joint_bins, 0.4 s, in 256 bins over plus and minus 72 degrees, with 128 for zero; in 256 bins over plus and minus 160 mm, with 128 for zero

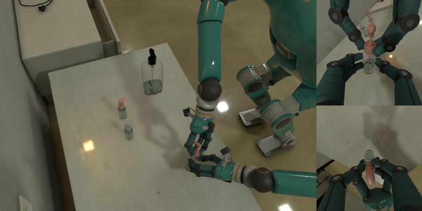R joints 152 13 -123 69 -66 32 59, 607 210 545, 26 35 -90, -88 -29 -37, 12, tips 0 -15 145, 12 12 145, -12 16 147. L joints 46 74 -21 103 118 -22 4, 611 232 509, 57 -70 -43, -81 -41 -41, 23, tips 0 20 145, 12 -20 146, -12 -18 146. Torso joints 132. Camera 886 600 1455, -20 -55 -81, -94 35 0

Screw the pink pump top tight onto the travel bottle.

128 128 128 128 129 128 200 0 128 128 128 128 128 128 128 128 128 128 128 128 128 128 128 128 16 128 128 128 128 128 128 128 128 128 128
